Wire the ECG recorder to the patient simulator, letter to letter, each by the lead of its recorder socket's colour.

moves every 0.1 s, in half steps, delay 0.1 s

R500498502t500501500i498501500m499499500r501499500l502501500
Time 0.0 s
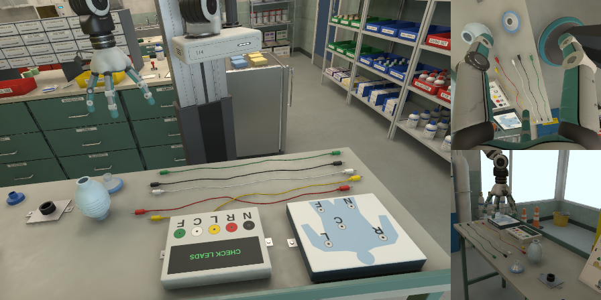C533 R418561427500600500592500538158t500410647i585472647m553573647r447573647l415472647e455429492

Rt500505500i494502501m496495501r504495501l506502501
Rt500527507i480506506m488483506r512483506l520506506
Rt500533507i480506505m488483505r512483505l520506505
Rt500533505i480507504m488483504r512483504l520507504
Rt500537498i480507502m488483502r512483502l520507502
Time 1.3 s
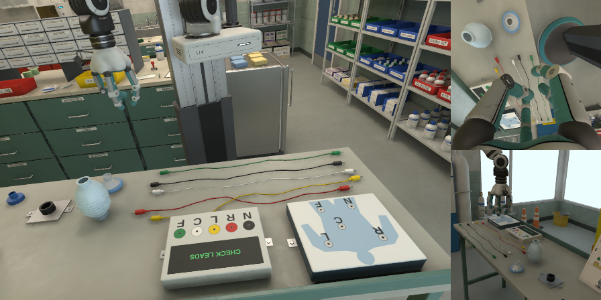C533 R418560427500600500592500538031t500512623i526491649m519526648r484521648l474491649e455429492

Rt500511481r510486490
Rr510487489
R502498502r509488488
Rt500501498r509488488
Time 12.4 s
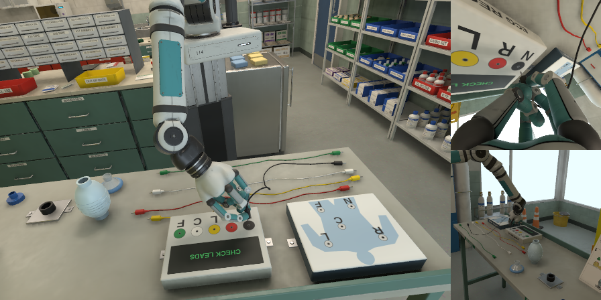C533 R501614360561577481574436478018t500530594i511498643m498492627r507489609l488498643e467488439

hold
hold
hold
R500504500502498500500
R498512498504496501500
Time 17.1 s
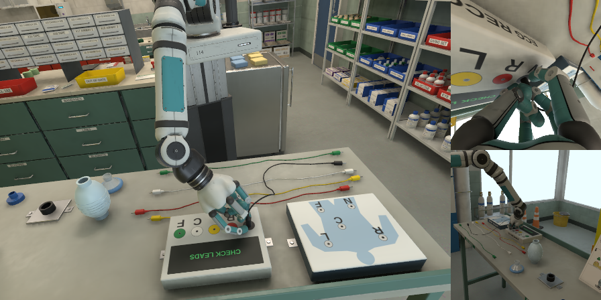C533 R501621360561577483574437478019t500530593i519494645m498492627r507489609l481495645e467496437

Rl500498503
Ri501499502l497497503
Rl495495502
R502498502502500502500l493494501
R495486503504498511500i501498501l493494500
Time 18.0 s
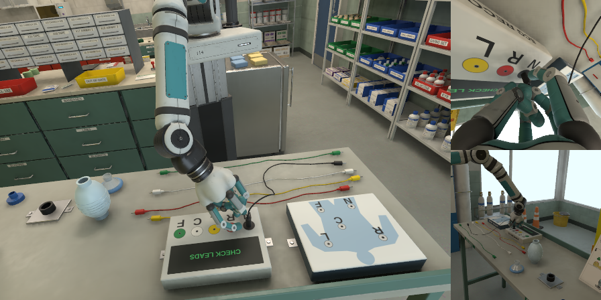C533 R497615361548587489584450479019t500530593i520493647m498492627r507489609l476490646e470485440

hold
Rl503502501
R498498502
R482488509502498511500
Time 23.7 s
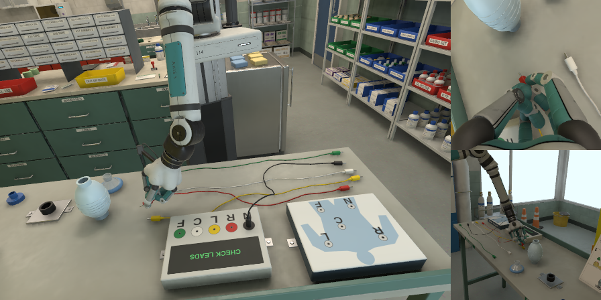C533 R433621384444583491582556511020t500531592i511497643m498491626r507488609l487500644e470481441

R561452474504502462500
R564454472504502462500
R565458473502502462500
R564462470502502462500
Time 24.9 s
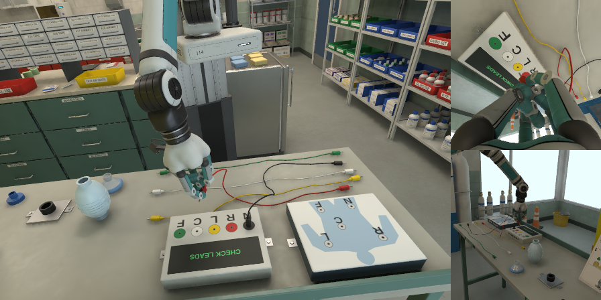C533 R477599365522597497597478508020t500531593i511497643m498491626r507488609l487500644e468472445

R555538475501502460500
R535552484503502460500
R515556494500502462500
R502550500500504465500
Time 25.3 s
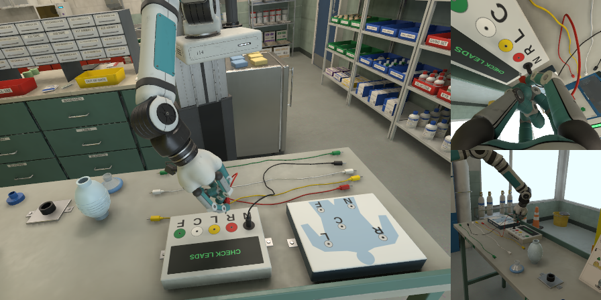C533 R490607359551586498586449506020t500531592i511497643m498491626r507488609l487500644e464490439

R497538504501504472500
R497520504501502484500
R500506502499500494500
hold
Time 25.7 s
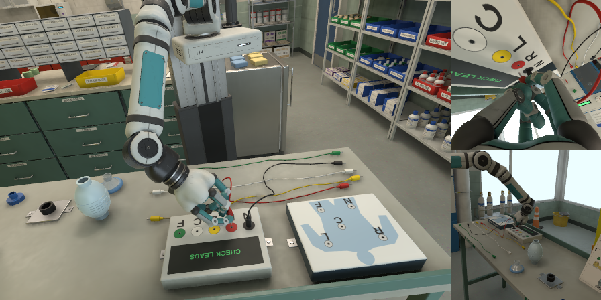C533 R490613359564577497577436504020t500531592i511497643m498491626r507488609l487500644e461498438

hold
hold
R500500502504496501500
R500504500510492504500
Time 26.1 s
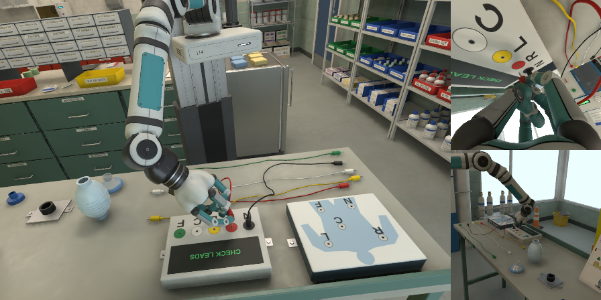C533 R490613359564576497577436504020t500531592i511497643m498491626r507488609l487500644e461499438

R500506498515488505500
R500504498517486505500
R500504500515488505500
R500504502512490504500
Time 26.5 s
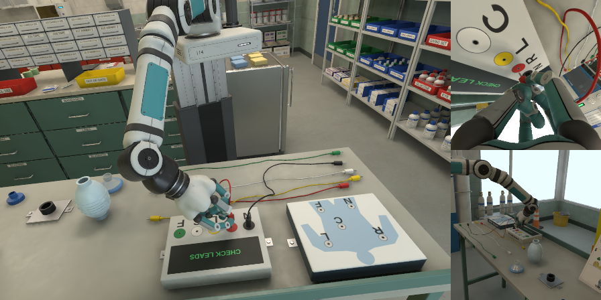C533 R490615358561578513578438504020t500531592i511497643m498491626r507488609l487500644e462513437

R499508504
R501514504502498500500
R502516502
R502516502
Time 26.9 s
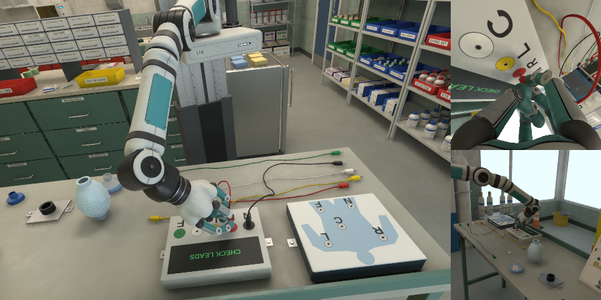C533 R490618359560578517579439505020t500531593i511497643m498491626r507488608l487500644e463520438

hold
hold
hold
R499508504
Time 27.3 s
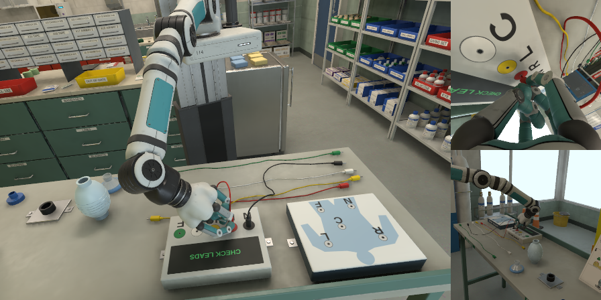C533 R490619358560578517579439505020t500531592i512498643m498491626r507488609l488502643e463523438

R499512504
R501514504
R501514506
R501514506
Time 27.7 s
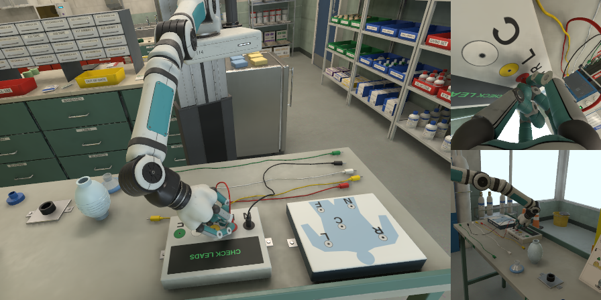C533 R490621358560578517579439505020t500531593i512498643m498491626r507488608l489505642e463526439

R501514506
R501514506r505495485
hold
Rl509494497
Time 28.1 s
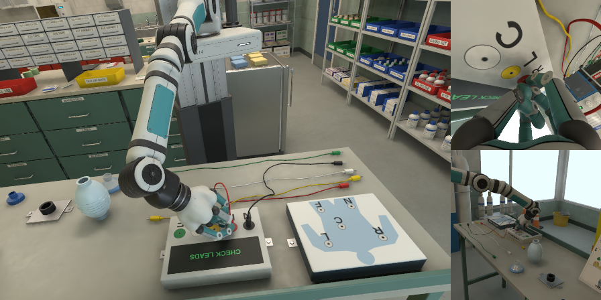C533 R489621358560578517579438505020t500531592i511498643m498491626r507488609l489507641e463528439

R503510509
hold
Ri492500496
R503508507
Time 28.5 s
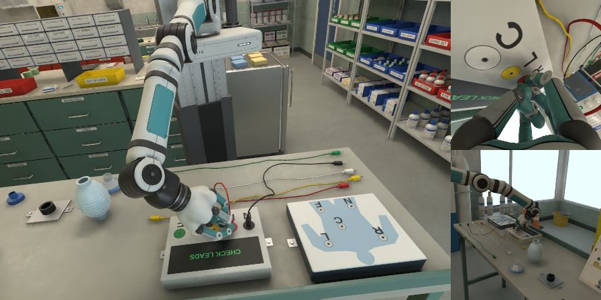C533 R489622358560578517579438505020t500531592i510496643m498491626r507488608l489507641e463528439

R505500507
R505492505
R505492505
Ri492503495l509497496
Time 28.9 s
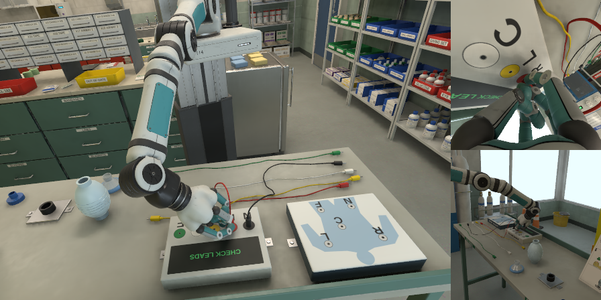C533 R490621358560578517579439505020t500531591i510494644m498491626r507488608l489504642e463525438

Ri492505495
hold
Ri508497500l492497500
hold
Ri508497500l492497500
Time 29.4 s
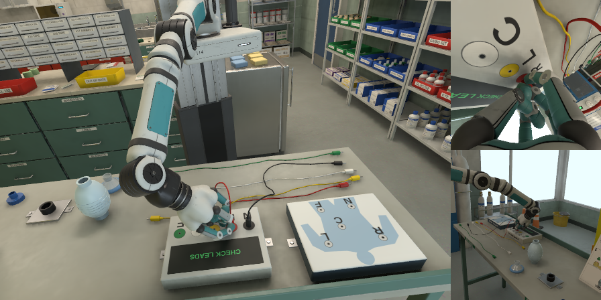C533 R490621358560578517579439505020t500531592i511493644m498491626r507488608l488504642e463525438

Ri509497500l492497500
Ri504500502l494495503
Ri501502502l498494504
Rl502495503
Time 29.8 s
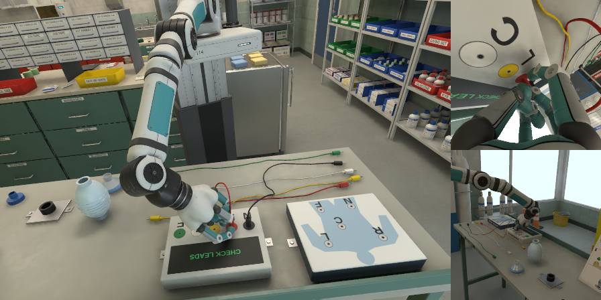C533 R490621359560578517579439505020t500531591i521490644m498491626r507488608l478498643e463525438

Ri498503502l503497502
Ri499502501
Rl501499501
Rl501498501
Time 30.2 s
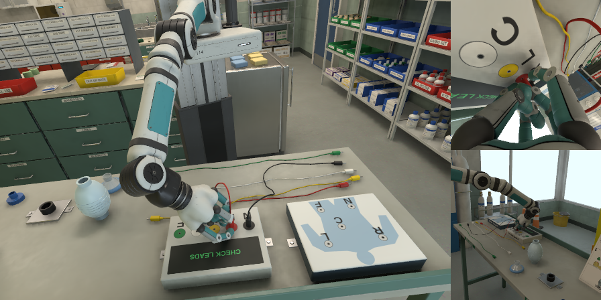C533 R490621359560578517579439505021t500531592i520494647m498491626r507488608l480495646e463525438

Rl501498502
Rl501497502
R501496504l500496501
R503486505494504499500l499495501
R505476505488510496500l498495500
R505472505487512496500l498499499
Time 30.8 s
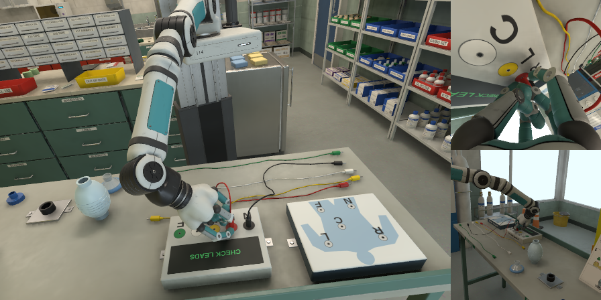C533 R490619358561578513578438505020t500531591i520494647m498491626r507488608l481491648e462514437

R503478505487510496500l499502499
R501486504492506497500l500503499
hold
R500498502l501502500
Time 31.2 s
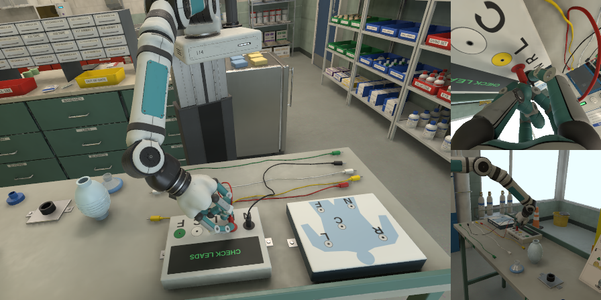C533 R491615359564577504577436504021t500531592i520494647m498491626r507488608l480492647e462505437

hold
Ri494502500l505502500
Ri486504494l514505493
Ri483505490l517505490
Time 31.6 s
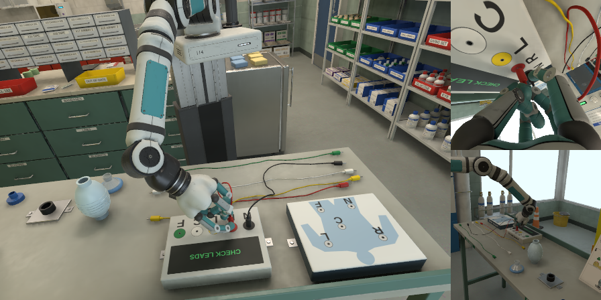C533 R491615359564577504577436504020t500531592i519494647m498491626r507488608l481494647e462506437

Ri484505490l516505490
Ri484505489l516504489
Ri484504489l516503489
hold
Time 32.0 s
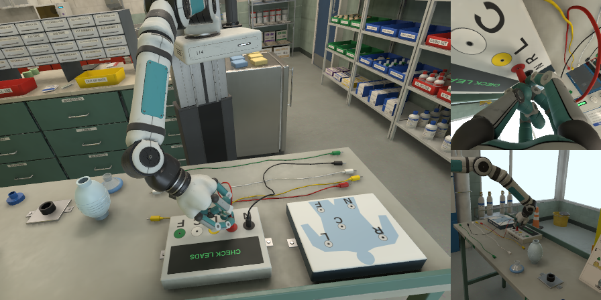C533 R491615359564577504577436504021t500531592i510498643m498491626r507488608l490498643e462506437

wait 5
R500494502
hold
hold
R499502504
R499510506
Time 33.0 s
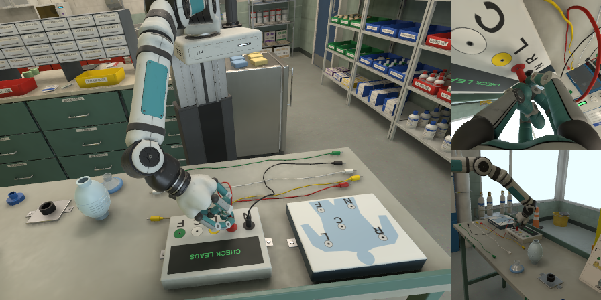C533 R491615359564577504577436504021t500531592i510498643m498491626r507488608l490499643e462505437

R499516506
R499520506
R499522506
R501522506
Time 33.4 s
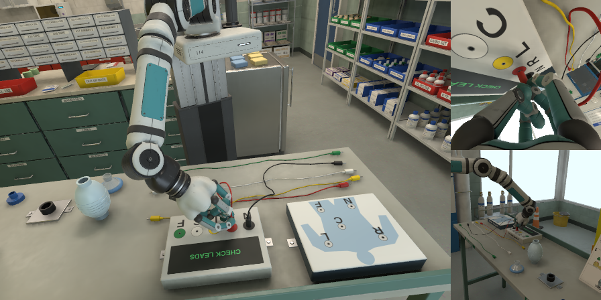C533 R491617359564577504577436504020t500531591i510504641m498491626r507488608l489504641e461508437

R503524507l516495491
R503524507
Rl516496491
R505518509500500502500
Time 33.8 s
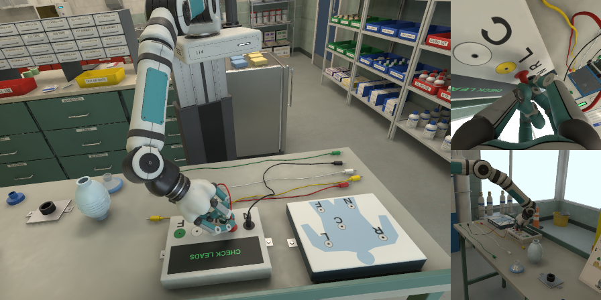C533 R490619359564577504577436505021t500531592i510506640m498491626r507488608l489506640e461510437

R505516509
hold
R505514507
R505506507
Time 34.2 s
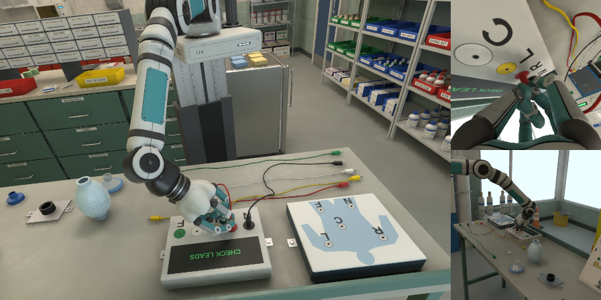C533 R490619359564577503577436505021t500531592i510506640m498490626r507488608l490507640e461509437

R505496507
R505488505
R503486505
R501488504
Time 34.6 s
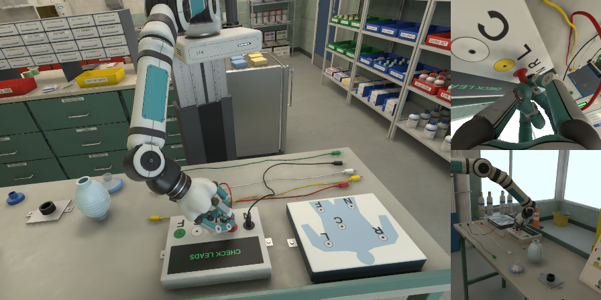C533 R491618359564577504577436505021t500531592i510501642m498490626r507488608l490501642e461508437

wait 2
Ri485502489
Ri503498499l497498499
Ri508497500l492497500
hold
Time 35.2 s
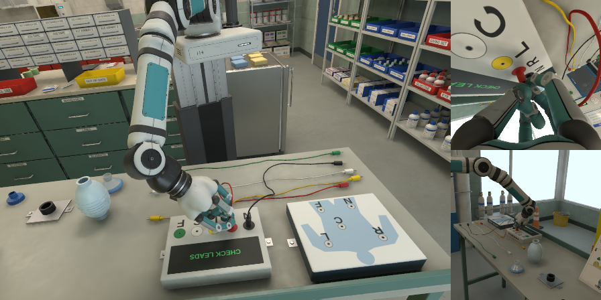C533 R491617359563577504577436505021t500531591i511499641m498490626r507488608l488499641e462506437

Ri508497500l492497500
Ri508496503l492496503
Ri504497504l496496504
Ri500498503l500498503
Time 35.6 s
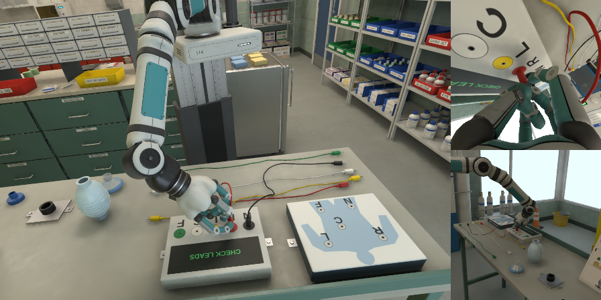C533 R491617359563577504577436505021t500531592i521494644m498490626r507488608l479495644e462506437

Ri499499503l502499503
hold
hold
R498484502500498510500
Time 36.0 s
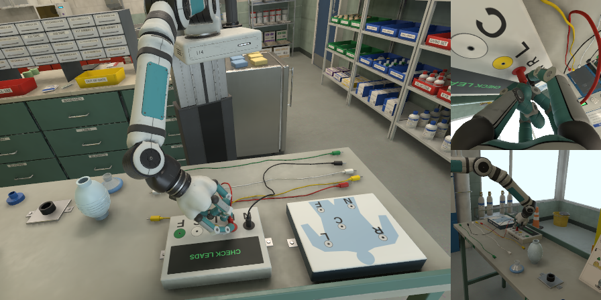C533 R491617359563577504577436505021t500531592i520493646m498490626r507488608l480494646e462506437

R494468501498496522500
R491452503497496530500
R487446506496496534500
R479444507496494536500
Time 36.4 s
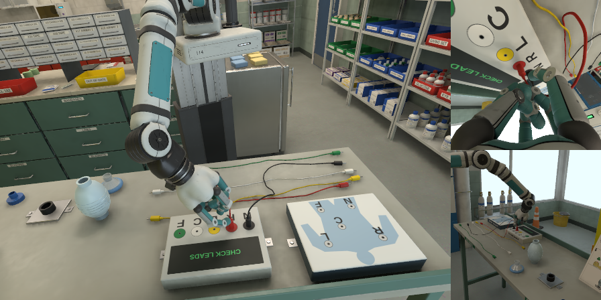C533 R489610359550587504586450507021t500531592i520493647m498490626r507488608l481494647e464496438

R472448509498494538500
R463456516498494538500
R456466521496494536500
R453480527496494536500
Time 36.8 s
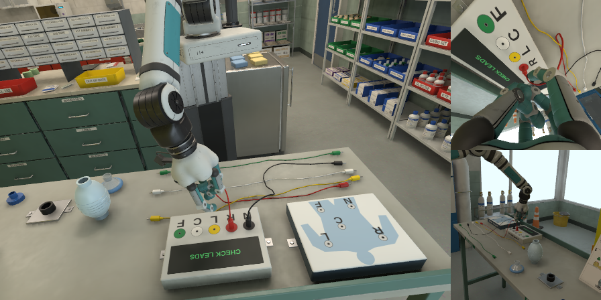C533 R481601361524597503596476512021t500531592i520493647m498490625r507488608l481494647e469481441

R451494528496494538500
R450508530494494537500
R452516532494494537500
R454522535494496537500
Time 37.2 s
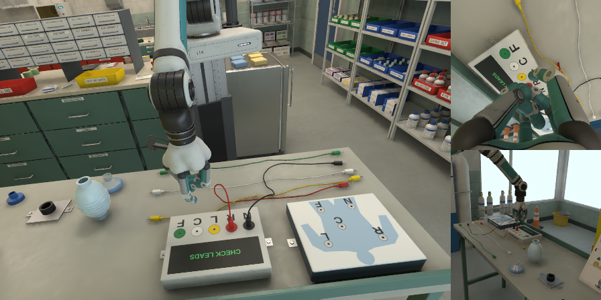C533 R468601368494600499598506518021t500531591i520493647m498490626r507488608l481494647e472470445

R456526533494496537500
R456530533494494537500
R456532531494494537500
R456536531492494537500
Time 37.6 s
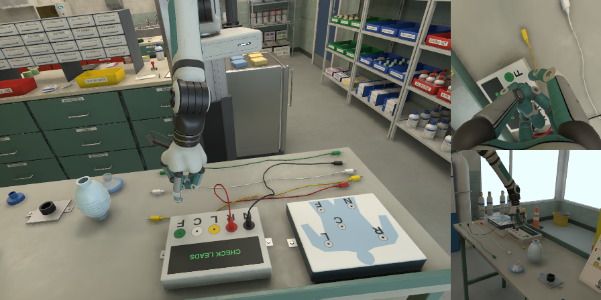C533 R459606374471595494593530520021t500531592i520493647m498490625r507488608l481494647e475470446

R457538529492494535500
R459542528492496535500
R461544524490496537500
R468546519490494537500
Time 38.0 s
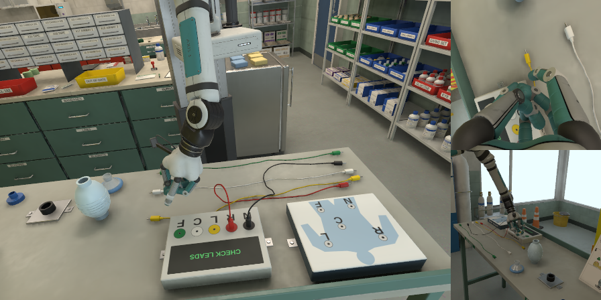C533 R448615379445582486580557521021t500531591i520493647m498490626r507488608l481494647e479477442

R475544514490494537500
R483536507490494533500
R491528503492496525500
R496514501493498515500
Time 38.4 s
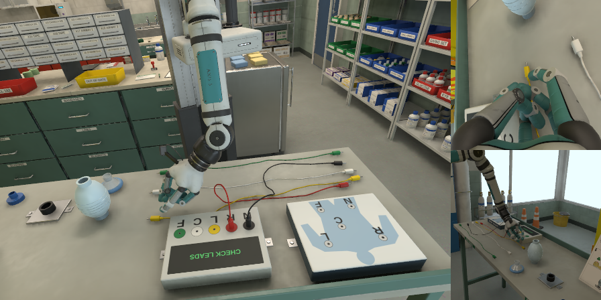C533 R444623380429567478564575519021t500531592i520493647m498490625r507488608l481494647e484490439

R498504502
hold
R500498502
hold
hold
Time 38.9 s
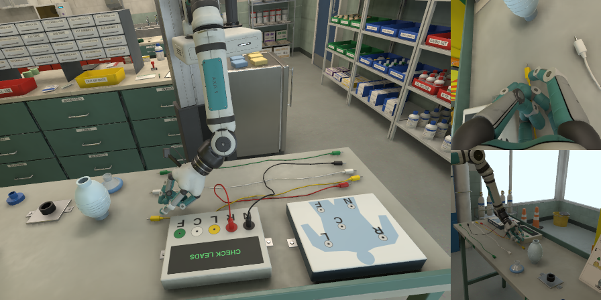C533 R444624380427564477561577519021t500531592i520493647m498490625r507488608l481494647e484492439

R498500502
hold
R498500502
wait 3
R488510500
R476522496500502500500
R471530493
